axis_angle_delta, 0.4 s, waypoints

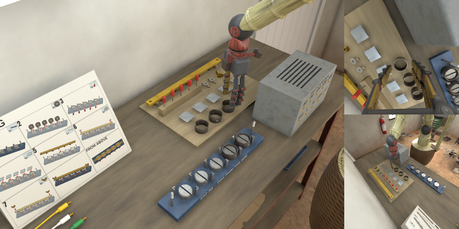R 575 150 930, 0 1 -100, -96 26 1, 62. Base. Camera -98 910 1740, 60 -44 -67, -59 -81 0

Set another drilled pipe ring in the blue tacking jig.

position: 0.2 -0.1 -0.7; rotation: -0.54 -0.52 0.66 1.2
base: 0.0 0.0 0.0
